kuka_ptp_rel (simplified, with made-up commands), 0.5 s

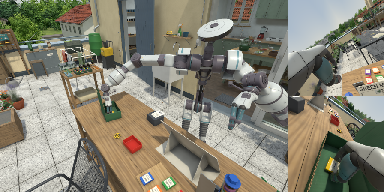R joints 111 110 -137 70 144 -52 -97, 231 -863 25, 1 0 -100, 87 49 1, 51, tips 21 21 154, 30 93 155, 6 93 155. L joints 63 37 -35 118 41 -79 32, 707 105 467, 38 -14 -92, -85 33 -40, 23, tips 21 -28 153, 23 -88 154, 9 -54 93. Torso joints 569. Base. Camera 1346 -105 934, -83 -28 -49, -31 95 -2

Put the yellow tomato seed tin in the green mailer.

R: PTP_REL {A1 0.04, A2 -0.04, A3 -0.06, A4 -0.05, A5 0.03, A6 -0.01, A7 -0.01}
R: GRIP(64.0)
R: SET_thumb({thumb_x -0.1, thumb_y -10.1, thumb_z -0.1})
R: SET_index({index_x -0.3, index_y 10.5, index_z 0.1})
R: SET_middle({middle_x 0.5, middle_y 8.6, middle_z 0.3})
